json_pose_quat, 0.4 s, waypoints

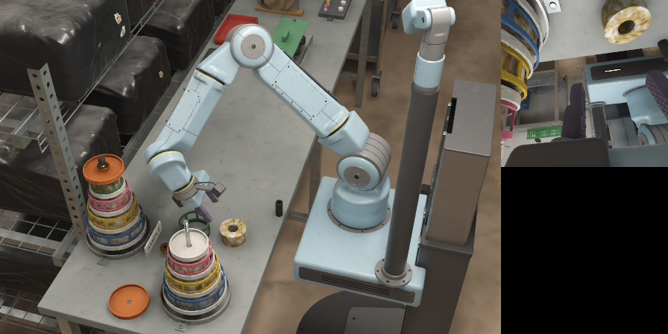R 400 214 149, -46 -5 -89, 11 -99 0, 58. Base. Camera -85 1289 1382, 24 -70 -68, -95 -30 -3
{"arm": {"position": [0.400, 0.214, 0.149], "rotation": [0.013, 0.969, 0.053, -0.239], "gripper": 0.058}, "base": [0.000, 0.000, 0.000]}

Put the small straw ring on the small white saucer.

{"arm": {"position": [0.396, 0.175, 0.080], "rotation": [0.004, 0.955, 0.001, -0.297], "gripper": 0.072}}
